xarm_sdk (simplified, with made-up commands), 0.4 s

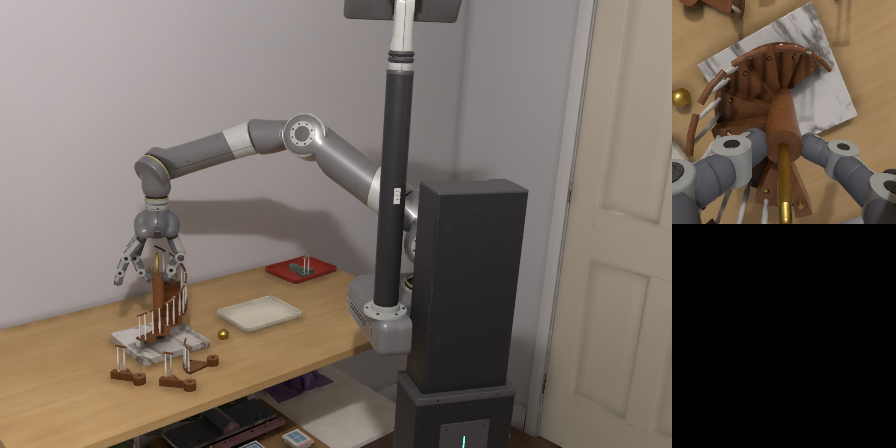R 438 601 199, -2 2 -100, 7 100 2, 21, tips 0 -24 175, 30 95 176, 0 21 177, -30 95 177. Base. Camera -1366 643 873, 92 -26 -29, -26 -96 4
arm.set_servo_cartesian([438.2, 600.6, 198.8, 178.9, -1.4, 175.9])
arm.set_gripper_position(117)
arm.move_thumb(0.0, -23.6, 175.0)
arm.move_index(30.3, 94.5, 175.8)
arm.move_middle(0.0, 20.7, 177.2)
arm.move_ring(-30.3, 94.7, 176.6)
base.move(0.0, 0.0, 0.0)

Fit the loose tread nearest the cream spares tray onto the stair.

arm.set_servo_cartesian([438.9, 601.6, 196.7, 178.8, -1.3, 176.0])
arm.set_gripper_position(123)
arm.move_thumb(0.0, -25.4, 175.1)
arm.move_index(30.3, 94.6, 175.7)
arm.move_middle(0.0, 22.4, 177.3)
arm.move_ring(-30.3, 94.6, 176.7)
base.move(0.0, 0.1, 0.0)
